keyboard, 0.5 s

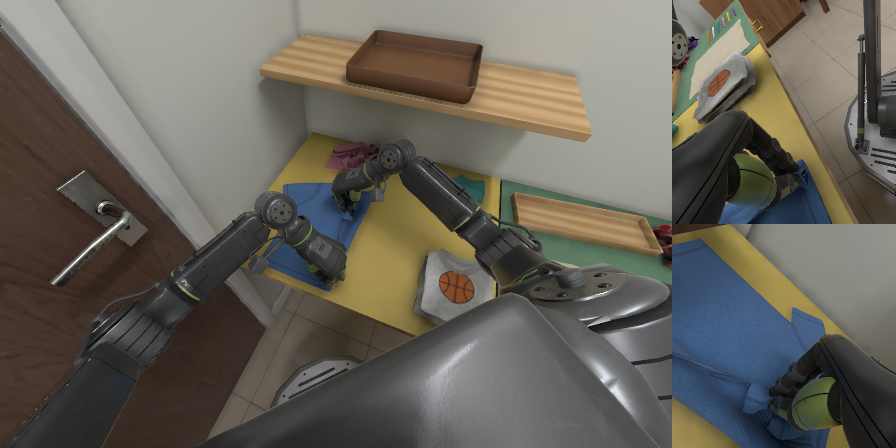R 26 554 458, 0 100 1, -96 -1 29, 0, tips 14 39 125, 22 50 126, 5 50 126, -12 47 121, -27 48 109. L -22 560 242, 0 100 -1, -92 0 38, 0, tips 15 -38 124, 21 -50 126, 5 -50 125, -13 -46 122, -28 -49 109. Base. Head -23 54. Camera 587, 0 81 58, 100 0 0

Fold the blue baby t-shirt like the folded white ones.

R> d7 r1 s3 L> d1 s1
